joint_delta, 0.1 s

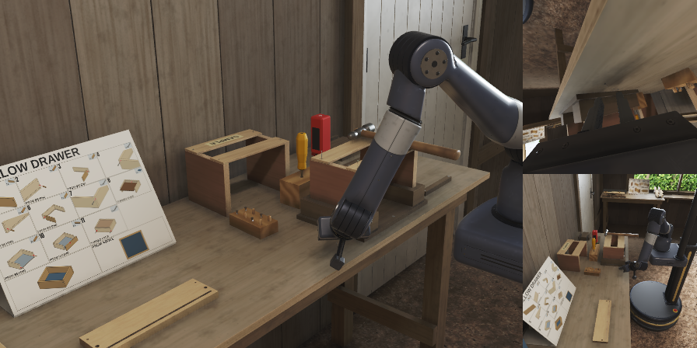R joints -61 60 90 -59 67 -31, 404 256 37, 58 -58 -57, 71 71 0, 25. Torso joints 512. Base. Camera -401 1343 714, 65 -67 -36, -73 -68 -3

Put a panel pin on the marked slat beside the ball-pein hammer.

R499511498495495507500
